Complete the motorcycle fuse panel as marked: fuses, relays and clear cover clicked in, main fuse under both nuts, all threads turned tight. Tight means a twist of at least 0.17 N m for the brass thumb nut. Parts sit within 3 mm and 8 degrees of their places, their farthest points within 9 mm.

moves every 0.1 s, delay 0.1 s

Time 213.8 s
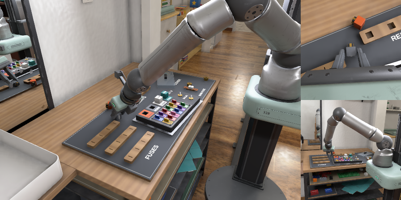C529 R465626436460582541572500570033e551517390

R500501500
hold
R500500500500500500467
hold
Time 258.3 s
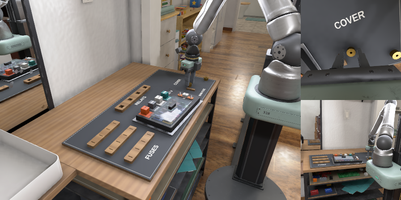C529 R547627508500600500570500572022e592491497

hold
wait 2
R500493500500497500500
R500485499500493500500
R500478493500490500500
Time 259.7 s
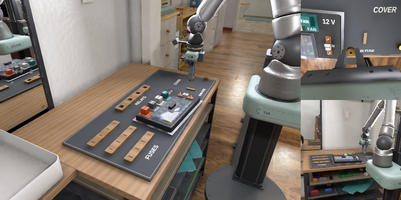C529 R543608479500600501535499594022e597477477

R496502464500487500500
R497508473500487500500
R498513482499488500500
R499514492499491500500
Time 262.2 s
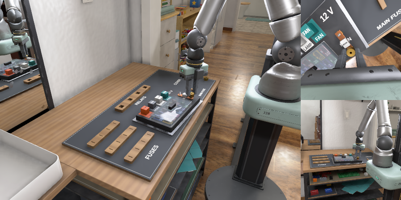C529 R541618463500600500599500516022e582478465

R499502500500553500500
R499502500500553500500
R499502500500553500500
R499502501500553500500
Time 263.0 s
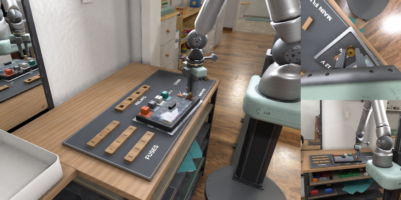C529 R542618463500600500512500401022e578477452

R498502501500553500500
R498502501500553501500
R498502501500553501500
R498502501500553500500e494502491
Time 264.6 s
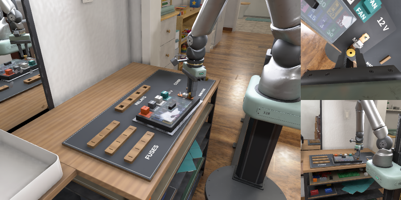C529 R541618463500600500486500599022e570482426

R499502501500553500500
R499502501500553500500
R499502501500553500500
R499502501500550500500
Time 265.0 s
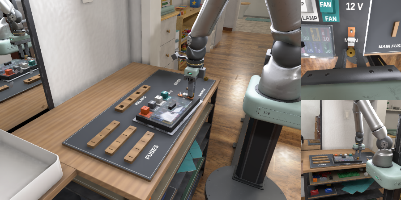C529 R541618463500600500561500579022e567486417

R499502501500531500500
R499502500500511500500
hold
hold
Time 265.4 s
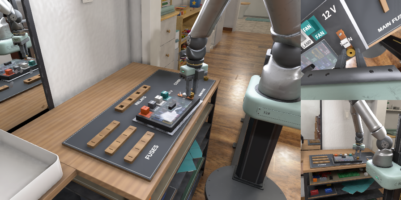C529 R541618463500600500586500551022e566488413

R499502501500500500510
R499502500500500500508
R500502500500496500500
R500500500500478500500
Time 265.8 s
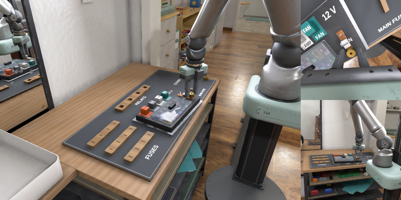C529 R541619463500600500586500552030e565488413

R500499500500458500500
R500499500500449500500e509487525
R500499500500447500500
R500499500500447500500
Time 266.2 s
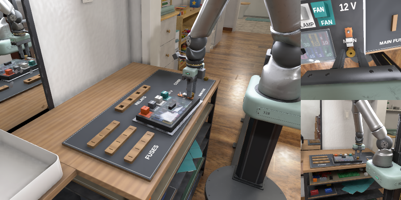C529 R541618463500600500538500592030e569483423

R500499500500447500500
R500499500500447500500
R500499500500448500500
R500500500500448500500
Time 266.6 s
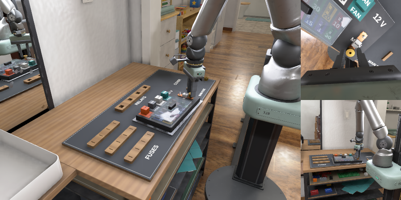C529 R541618463500600500459500591030e572480431

R500500500500447500500
R500500500500447500500
R500500500500448500500
R500500500500448500500
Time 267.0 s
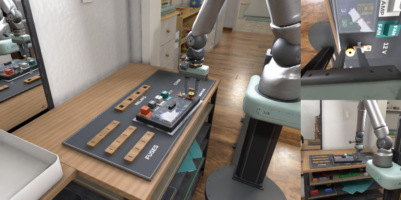C529 R541618463499600500405499532030e574479438

R500500500500447500500
R500500500500447500500
R500500500500448500500
R500500500500448500500
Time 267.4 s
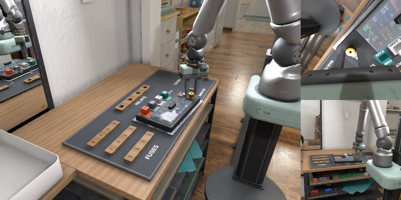C529 R541618463499600500412499453030e576478444

R500500500500448500500
R500500500501448500500
R500500500501447500500
R500500500500447500500e504500517
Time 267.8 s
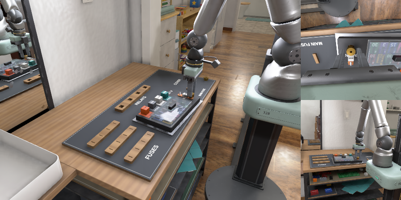C529 R541618463499600500473500404030e578477450

R500500500500448500500
R500500500500448500500
R500501499500447500500
R500500500500448500500
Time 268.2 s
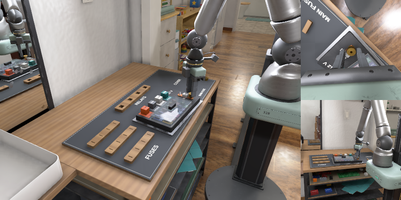C529 R541618463499600500552500414030e579477457

R501500500501448500500
R500500500501448500500
R500500500500447500500
R500500501500447500500
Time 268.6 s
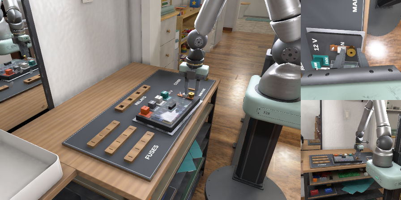C529 R541618463500600500598500479030e581478462

R500500500500448500500
R500500500500448500500
R500500500500448500500e506504519
R500500500500448500500
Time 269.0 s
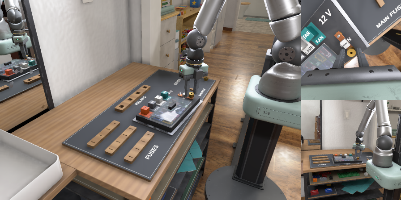C529 R541618463500600500583500556030e583479470

R500500500500447500500
R500500500500447500500
R500501500500451500500
R500501500500470500500
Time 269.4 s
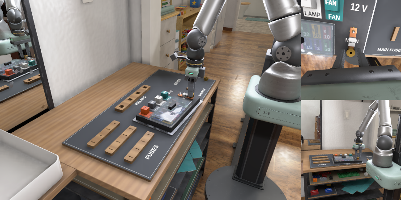C529 R541618463500600500516500599030e585482478

hold
hold
hold
R500500500500500500470
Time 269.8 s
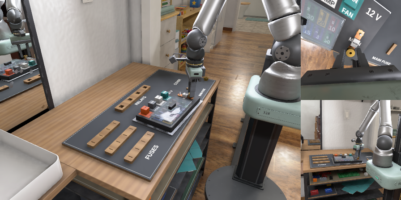C529 R541618463500600500499500600030e586482478

hold
hold
hold
R500500501500513500500
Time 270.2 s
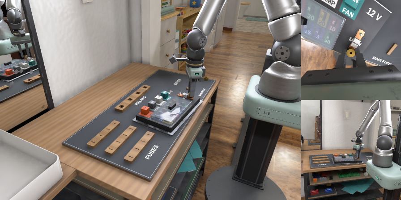C529 R541618463500600500499500600022e586482478

R500500501500534500500
R500500501500548500500
R500500501500553500500
R500500500500553500500
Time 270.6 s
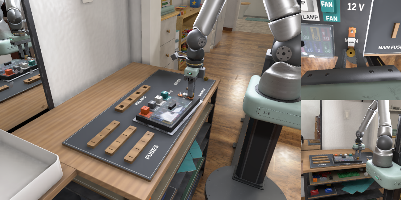C529 R541618463500600500568500574022e584480472

R500500500500553500500
R500500500500552500500
R500500500500552500500
R499500500500553500500
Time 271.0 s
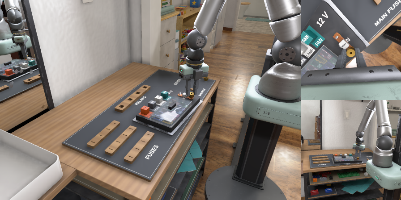C529 R541618463500600500599500512022e582478464

R499500500500553500500
R499500500500552500500
R499500500500552501500
R498500500500553501500
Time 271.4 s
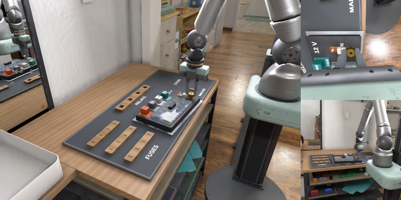C529 R542618463500600500577500436022e580477457

R498500500500553500500
R498500500500552501500e497500491
R498500500500552501500
R498500501500553501500
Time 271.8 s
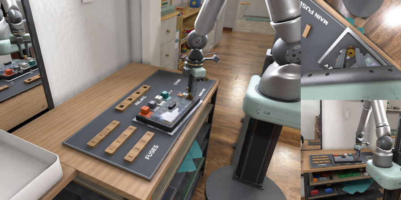C529 R542618463500600500506500400022e578477452

R498500501500553501500
R498500501500553501500
R498500501500553501500
R498500501500553501500
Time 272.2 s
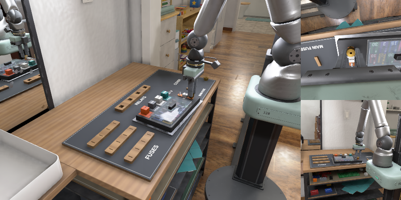C529 R542618463500600500424500435022e576478446

R498500502500552501500
R498500502500552501500
R498500502500553501500
R499500502500553500500
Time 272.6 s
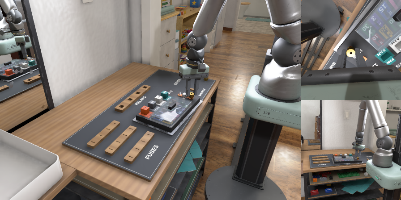C529 R542618463500600500400500500022e574478440

R499500502500552500500
R499500502501552500500
R499500502501553500500
R500500502500553500500e495504486
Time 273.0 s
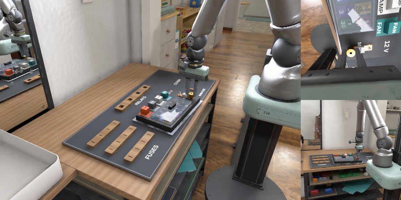C529 R541618463500600500431500572022e572480432

R500500502500553500500
R500500502500553500500
R500500501500552500500
R500500501500552500500
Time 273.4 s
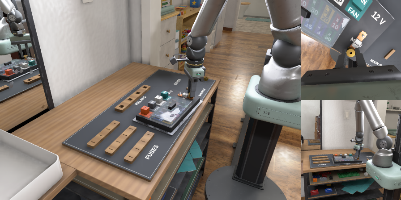C529 R541618463499600500505500600022e569482425

R500500501500553500500
R500500501500553500500e493510480
R500500500500553500500
R500500500500541500500
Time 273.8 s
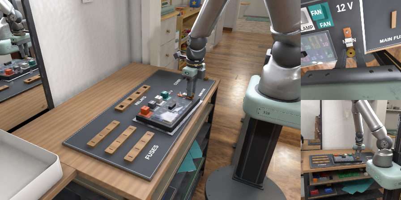C529 R541618463499600500577500564022e566487415

R500500500500518500500
R500500500500504500500
hold
hold
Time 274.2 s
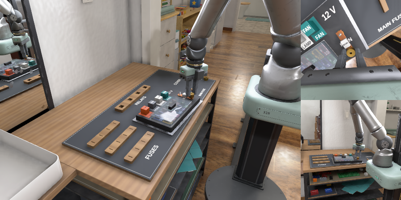C529 R541618463500600500586500550022e565488413

R499500500499499500510
R499500500499499500508
R500500500500500500500
hold
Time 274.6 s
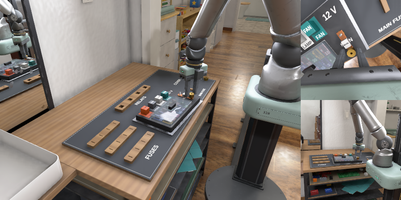C529 R541618463499600500586501551030e565488413

R501500500500488500500
R501500500500466500500
R500500500500452500500
R500500500501448500500
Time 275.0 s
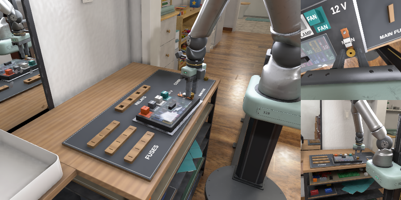C529 R541618463500600500556501583030e567485418

R500500500501447500500e508490523
R500500500500447500500
R500499500500447500500
R500499499500447500500
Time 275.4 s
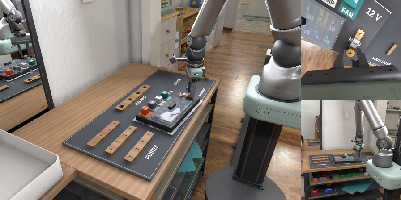C529 R541618463500600500478500598030e570481428

R500500500500447500500
R500500501500448500500
R500500500500448500500
R500500500500448500500
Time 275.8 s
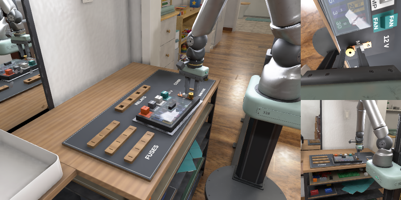C529 R541618463499600500414500551030e573479435

R500500500500447500500
R500500500500448500500
R500500500500448500500
R500500500500447500500
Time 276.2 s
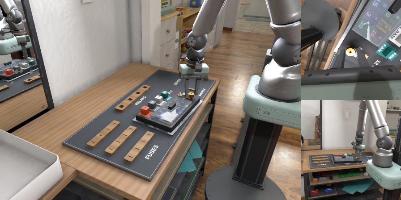C529 R541618463499600500404499473030e575478442

R500500500501447500500
R500500500501448500500
R500500499500448500500
R500500500500447500500
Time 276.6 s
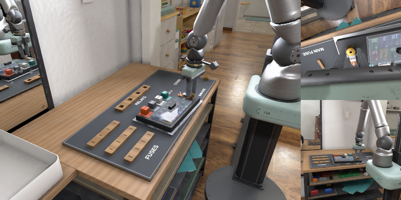C529 R541618463499600500463500407030e576477448

R500500500500447500500
R500500500500447500500e505500517
R500500501500448500500
R500500500501448500500
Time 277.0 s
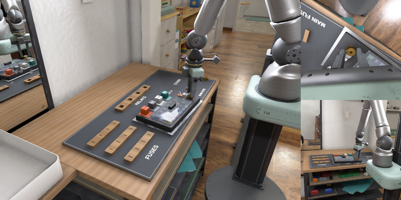C529 R541618463499600500542500409030e579477455

R500500499501447500500
R500500500500447500500
R500500501500448500500
R500500500500448500500
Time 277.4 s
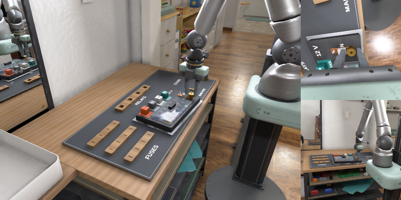C529 R541618463499600500591501460030e580478460

R501500499500448500500
R500500500500448500500
R500500500501448500500
R500500500501447500500
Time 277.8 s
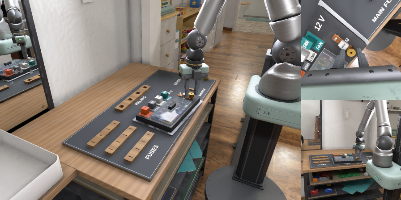C529 R541618463500600500592500539030e582479466

R500500500500447500500e506505520
R500500501500448500500
R500500500500448500500
R500500499500448500500
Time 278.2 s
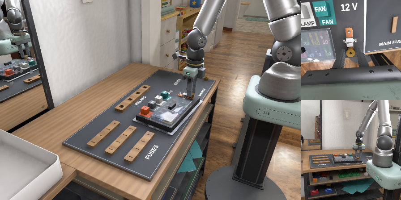C529 R541618463500600500535500594030e585481474

R500501500500460500500
R500500500500481500500
R500500500
hold
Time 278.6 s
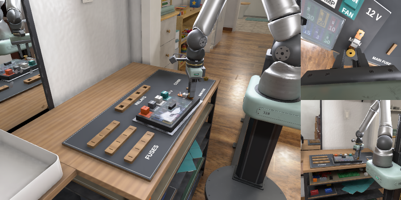C529 R541618463500600500498500600030e586482478

hold
R500500500500501500470
hold
R500500501500500500500
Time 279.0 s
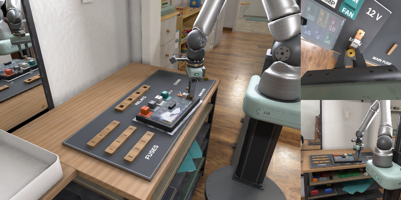C529 R541618463500600500499500600022e586482478

hold
R500500501500512500500
R500500501500534500500
R500500501500549500500
R500500501500553500500
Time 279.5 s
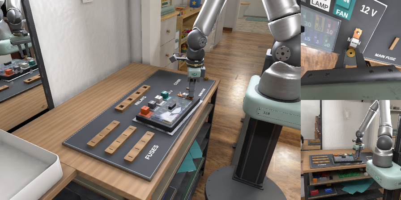C529 R541618463500600500532500595022e584480474

R500500500500553500500
R500500500500553500500
R500500500500553500500
R500500500499552500500
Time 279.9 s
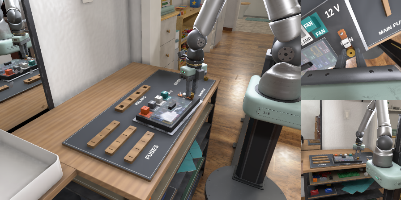C529 R541618463500600500591500541022e582479466

R499500500499552500500
R499500500500553500500
R499500500500552500500
R499500500500552500500
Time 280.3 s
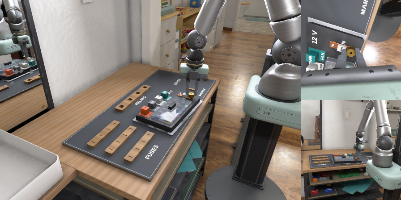C529 R542618463500600500592500462022e580478460

R498500500500553500500
R498500500500553500500
R498500500500552500500
R498500500500552500500
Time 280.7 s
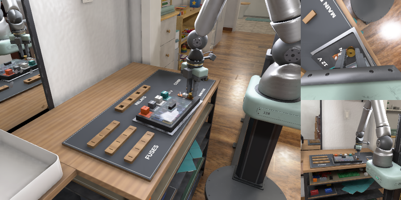C529 R542618463500600500536500407022e578477453

R498500500500552501500
R498500501500553501500e496500491
R498500501500553500500
R498500501500553500500
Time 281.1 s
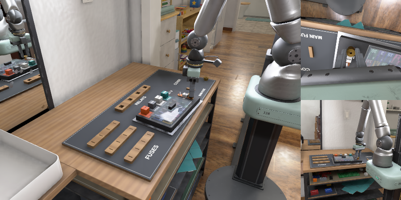C529 R542618463500600500457500410022e576477448

R498500501500553501500
R498500502500552501500
R498500502500552501500
R498500502500553500500
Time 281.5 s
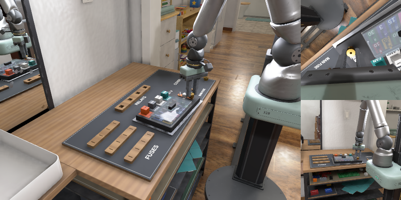C529 R542619463500600499405500469022e574478442

R499501502500553500500
R499501502501553500500
R499501502501553500500
R499501502501553500500
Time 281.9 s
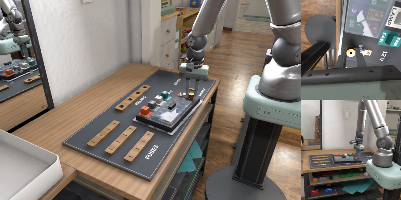C529 R541619463500600499413500549022e572480434

R500501502500552500500e495505485
R500501502500552500500
R500501502500553500500
R500501501500553499500
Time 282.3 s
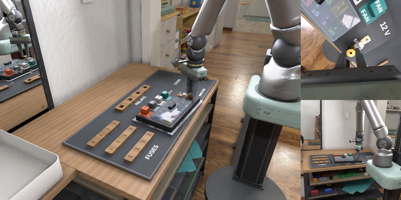C529 R541619463499600500475500597022e570482427

R500501501500553499500e493508481
R500501501500553500500
R500501501500553500500
R500501500500552500500
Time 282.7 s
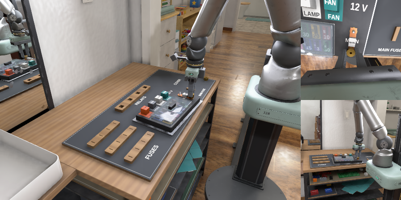C529 R541619463499600500554500584022e567486418

R500501500500540500500
R500501500500519500500
hold
hold
